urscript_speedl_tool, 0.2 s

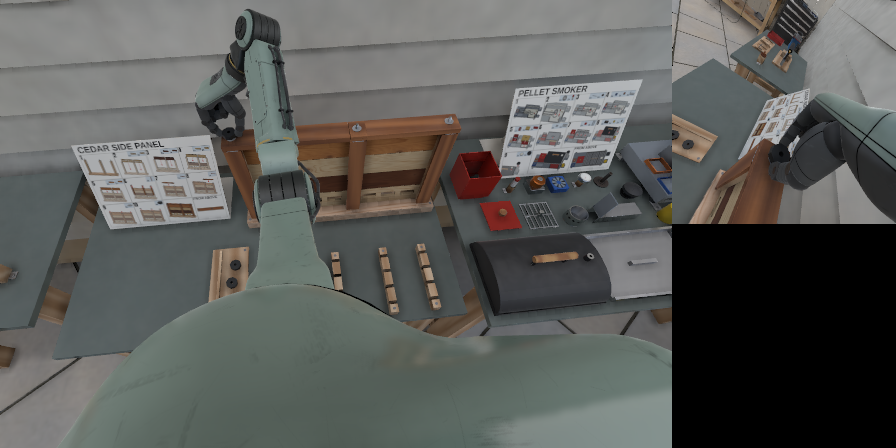R -273 590 616, 0 100 0, -100 0 0, 15, tips 20 32 149, 21 79 150, 8 54 76, -13 52 68. Base. Head -24 60. Camera 1688, 0 86 50, 100 0 0

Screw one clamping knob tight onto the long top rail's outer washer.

speedl(in_tool([0.003, -0.005, 0.002, 0.00, 0.00, 1.31]), a=5)
rq_move(255)
set_thumb([0.000, 0.000, 0.000])
set_index([0.000, 0.000, 0.000])
set_middle([0.000, 0.000, 0.000])
set_ring([0.000, 0.000, 0.000])
set_base([0.000, 0.000, 0.00])
set_head([0.00, 0.00])
